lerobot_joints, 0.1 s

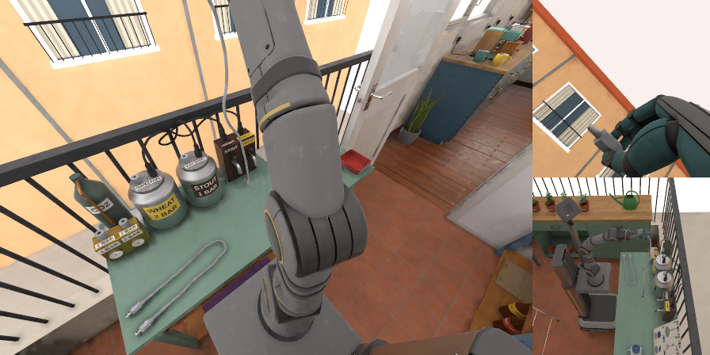R joints 27 -8 8 61 27 40 -20, 491 -61 1488, 80 -3 -60, 60 -3 80, 11, tips 12 26 104, 18 51 105, 3 50 105. Torso joints 518. Base. Camera 2 110 1490, 54 -42 -73, -61 -79 0
{"j1.pos": 26.6, "j2.pos": -7.8, "j3.pos": 7.7, "j4.pos": 60.8, "j5.pos": 26.6, "j6.pos": 39.5, "j7.pos": -19.6, "grip.pos": 14, "thumb_x.pos": 12.5, "thumb_y.pos": 26.5, "thumb_z.pos": 104.3, "index_x.pos": 18.0, "index_y.pos": 51.0, "index_z.pos": 105.1, "middle_x.pos": 3.0, "middle_y.pos": 49.9, "middle_z.pos": 104.9, "t1.pos": 517.9, "forward.pos": 0.0, "left.pos": 0.0, "turn_left.pos": 0.0}

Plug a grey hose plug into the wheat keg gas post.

{"j1.pos": 26.5, "j2.pos": -7.8, "j3.pos": 7.7, "j4.pos": 60.8, "j5.pos": 26.6, "j6.pos": 39.5, "j7.pos": -19.7, "grip.pos": 0, "thumb_x.pos": 14.6, "thumb_y.pos": 46.8, "thumb_z.pos": 96.8, "index_x.pos": 17.1, "index_y.pos": 38.9, "index_z.pos": 100.5, "middle_x.pos": 3.4, "middle_y.pos": 45.1, "middle_z.pos": 102.7, "t1.pos": 517.9, "forward.pos": 0.0, "left.pos": 0.0, "turn_left.pos": 0.0}
